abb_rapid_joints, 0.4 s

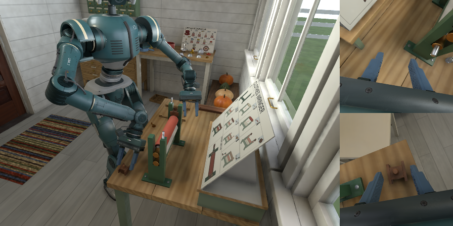R joints 68 40 -108 95 -135 88 144, 445 -303 746, 16 -55 -82, -96 -27 -1, 54. L joints 32 40 -49 109 -134 59 6, 487 101 835, 45 -45 -77, -71 -70 -1, 51. Torso joints 392. Base. Camera 948 -650 1360, -54 67 -51, 76 64 4
T_ROB_R: MoveAbsJ [68.1,39.6,-107.9,95.0,-135.0,88.5,144.4], vmax, fine, tool0;
T_ROB_R: g_MoveTo 53.9;
T_ROB_L: MoveAbsJ [31.6,39.8,-49.4,109.4,-134.5,58.9,5.8], vmax, fine, tool0;
T_ROB_L: g_MoveTo 50.6;
Set_torso [392.5];
Set_base [0.0,0.0,0.0];

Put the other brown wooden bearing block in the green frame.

T_ROB_R: MoveAbsJ [67.2,39.4,-108.2,93.4,-135.7,87.0,144.2], vmax, fine, tool0;
